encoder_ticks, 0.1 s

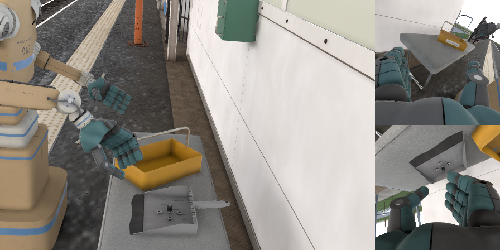R joints -6 73 109 44 -42 -31, 558 -544 192, 68 -10 -73, 40 88 25, 44, tips 0 -37 181, 43 33 184, 14 33 184, -14 33 184, -43 33 184. L joints -9 43 82 139 -59 0, 451 342 107, 61 -78 -17, -69 -62 38, 156, tips 0 97 180, 43 -93 183, 14 -93 183, -14 -93 183, -43 -93 183. Torso joints 254. Camera 607 -1820 841, 11 93 -36, 99 -8 9
1978,2882,3288,2553,1566,1696,44,0,-37,181,43,33,184,14,33,184,-14,33,184,-43,33,184,1947,2537,2983,3626,1371,2053,156,0,97,180,43,-93,183,14,-93,183,-14,-93,183,-43,-93,183,254

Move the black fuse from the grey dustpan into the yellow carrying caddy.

1962,2925,3301,2549,1595,1742,44,0,-37,181,43,34,184,14,34,184,-14,34,184,-43,34,184,1944,2548,3002,3643,1382,2047,156,0,97,180,43,-93,183,14,-93,183,-14,-93,183,-43,-93,183,229
